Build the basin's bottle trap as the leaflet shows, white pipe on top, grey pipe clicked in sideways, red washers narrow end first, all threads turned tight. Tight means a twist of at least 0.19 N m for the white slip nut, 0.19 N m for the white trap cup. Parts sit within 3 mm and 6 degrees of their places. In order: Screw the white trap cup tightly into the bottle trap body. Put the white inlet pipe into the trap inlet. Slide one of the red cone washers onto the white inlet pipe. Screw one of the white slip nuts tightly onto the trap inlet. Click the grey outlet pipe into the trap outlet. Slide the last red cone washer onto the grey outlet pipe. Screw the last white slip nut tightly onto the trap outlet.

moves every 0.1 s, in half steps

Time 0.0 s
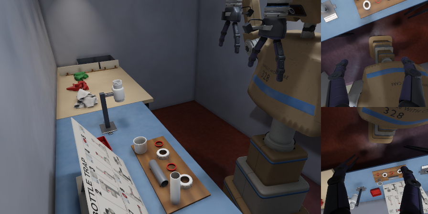C528 R569543463500600500514500401126t500426646i500574647e598482512 L579549401500600500486500599126t500575646i500426647e616485358

R503498501 L503498501
R503492501e492498498 L503492501e496496500
R503480501e488486495 L503480501e491486501
R503462501e493468495 L503462501e489470502
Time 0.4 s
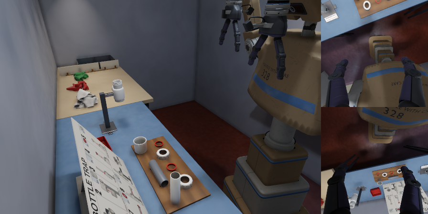C528 R569540463500600500514500401126t500426646i500574647e597481511 L579547401500600500486500599126t500575646i500426647e615484358

R503448501e502456492 L503448501e490460503
R504442500e512452488 L503442501e492456507
R503446501e508452490 L503446501e492458507
R503452501e501456497 L503454501e492458502
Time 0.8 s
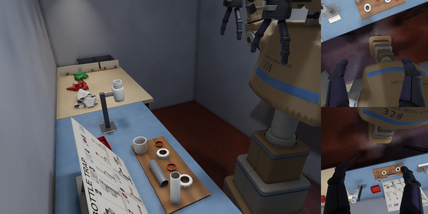C528 R569530463500600500514500401126t500426646i500574647e599472510 L579536401500600500486500599126t500575646i500426647e614475359

R501462502e490460503 L503462501e491460496
R502474499e484468509 L503474501e489470493
hold
R503498501
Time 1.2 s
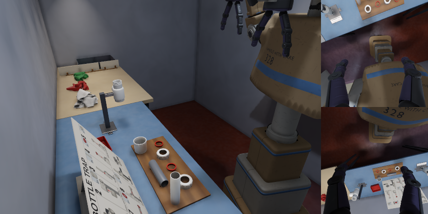C528 R569526463500600500514500401126t500426646i500574647e597465511 L579532401500600500486500599126t500575646i500426647e612469358

L503498501
hold
hold
R497516488491494493500t500512500i500488500
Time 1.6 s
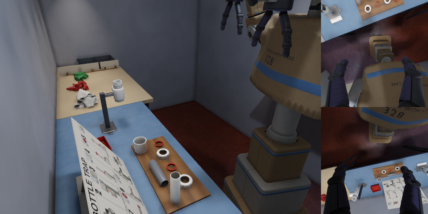C528 R569526463500600500515499401126t500426646i500573647e597466511 L579532401500600500486500599126t500575646i500426647e612469358

R493536472482486485500
R486564453470476476500t500510499i500490499e395558546
R483582436458468469500t500507499i500490499e376584549
R483594427449466468500t500506500i500489500e372608547
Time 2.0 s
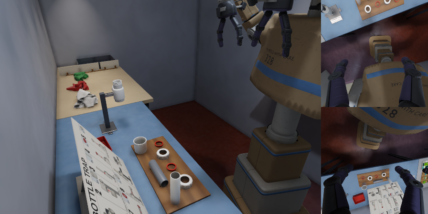C528 R566540452520596480530474408100t500441646i500557646e578476518 L578532401500600500486500599126t500575646i500426647e612469358

R483592427445470470500t500506500i500488500
R485576435443482471500t500506500i500495500
R487556443443498471500t500507500i500495500
R491536452447512469500t500508500i500496500
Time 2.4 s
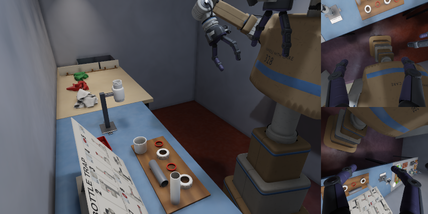C528 R564553439540579453530440426085t500448646i500549647e559501527 L578532401500600500486500599126t500575646i500426647e612469358

R491524457449520468500t500500501i500493500
R490518459450522467500t500513500i500474497
R490518459451522464500t500502500i500499500
R490518459450522462500t500501499
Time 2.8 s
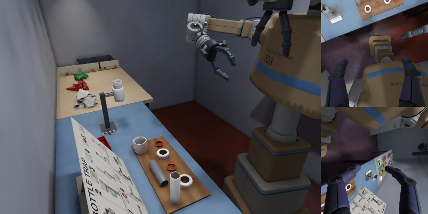C528 R561558429547542422500412453064t500456646i500536646e554526536 L579532402500600500486500599126t500575646i500426647e612469358

R488520463452522461500t500497500i500512501
R478524478459530461500
R464530493467540459500e533604536
R449532511472550456500
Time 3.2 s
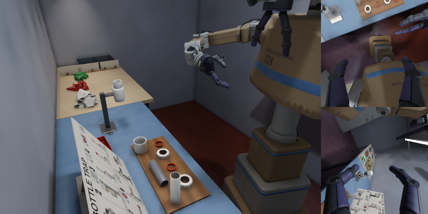C528 R554562425533507406467408481074t500454646i500545647e557549542 L578532401500600500486500599126t500575646i500426647e612469358

R441538523474554452500
R439538526474552452500
R440536524472550452500
R440536521468548454500
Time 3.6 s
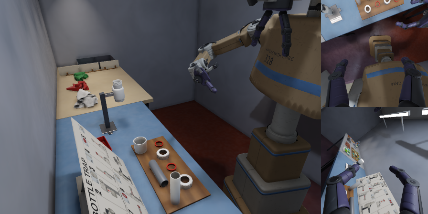C528 R541570430496484401436424514074t500455646i500545647e569567549 L579532402500600500486500599126t500575646i500426647e613469358

R443538522468546454500
R450550534473546453500
R463560547480546454500
R475572564490546455500e565540515
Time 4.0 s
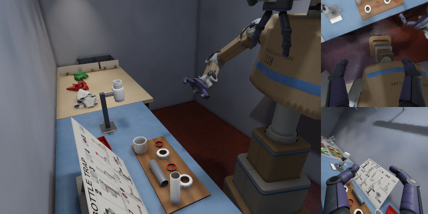C528 R530581439459476412426452548074t500455646i500545647e581582549 L578532402500600500486500599126t500575646i500426647e612469358

R483582575496546454500e564528523
R489588580499546454500e563524521
R489592580497548455500e563528512
R486590580495548456500
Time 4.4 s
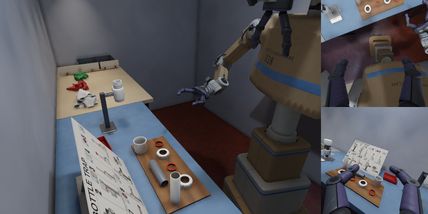C528 R526600456428493431434476571074t500455646i500545647e594587553 L579532402500600500486500599126t500575646i500426647e612469358

R485590578494550457500
R485588578493552460500
R488584574491552466500
R490568559493542472500
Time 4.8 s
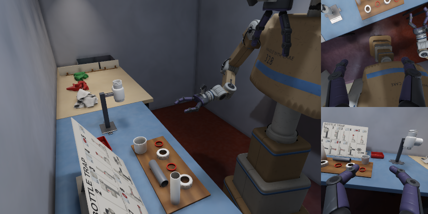C528 R523616471411509455455494589074t500455646i500545647e605593551 L579532402500600500486500599126t500575646i500426647e612469358

R492550542495532480500
R495524519497518490500
hold
hold
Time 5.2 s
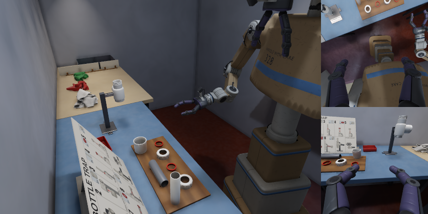C528 R521624478407517469468500595074t500455646i500545647e608597547 L578532402500600500486500599126t500575646i500426647e612469358

hold
hold
hold
R502492496
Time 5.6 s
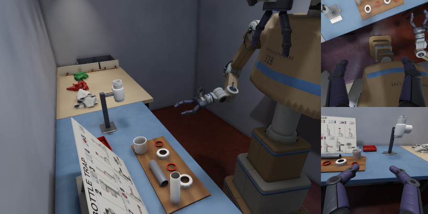C528 R521624477406517469468500595074t500455646i500545647e608597547 L579532402500600500486500599126t500575646i500426647e612469358

hold
hold
R502496499
hold
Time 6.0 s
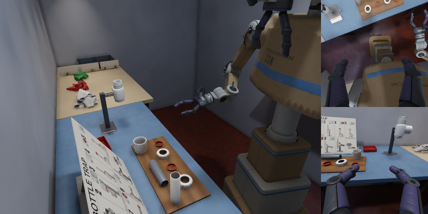C528 R521623477406517469468500595074t500455646i500545647e608597547 L579532402500600500486500599126t500575646i500426647e612469358

hold
B502498505
B507492516
B515485532
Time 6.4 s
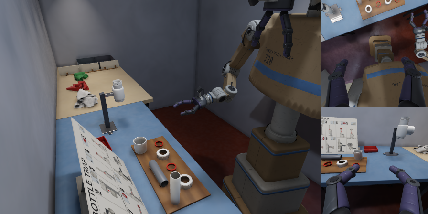C528 R520623476407517467467500594074t500455646i500545647e605597547 L579532401500600500484500599126t500575646i500426647e612469358

B522479547
B528474559
B533469568
B537467575
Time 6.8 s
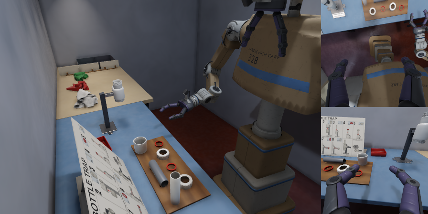C528 R501623463414517451450500587074t500455646i500545647e577597549 L572532401500600500466500594126t500575646i500426647e613469364

B538466577
B537466577
B534468572
B531471565
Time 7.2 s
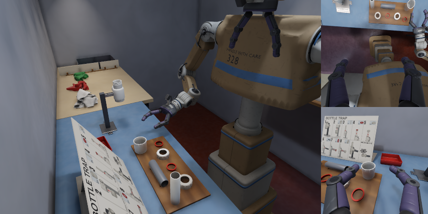C528 R484623447425517436435500576074t500455646i500545647e538597544 L566532399500600500449500586126t500575646i500426647e614469371

B526477553
B519482540
B512488526
B505495511
